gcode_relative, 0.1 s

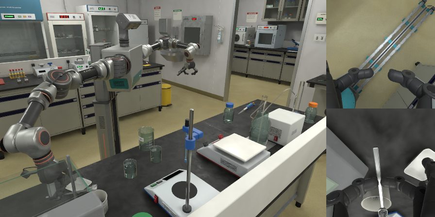R 50 -897 75, 20 6 -98, -27 96 1, 2, tips 0 -12 129, 23 78 145, 0 7 130, -23 79 145. L 492 452 217, 5 47 -88, 100 -10 0, 22, tips 0 21 129, 23 -98 133, 0 -19 131, -23 -103 129. Base. Camera 484 -1473 653, -11 92 -37, 99 12 0

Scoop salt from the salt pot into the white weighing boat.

T1 G91 G1 X-12.7 Y10.1 Z3.7 A0.0 B0.0 C-0.2 S0.0
T2 G91 G1 X0.0 Y0.0 Z0.0 A0.0 B0.0 C0.0 S21.9
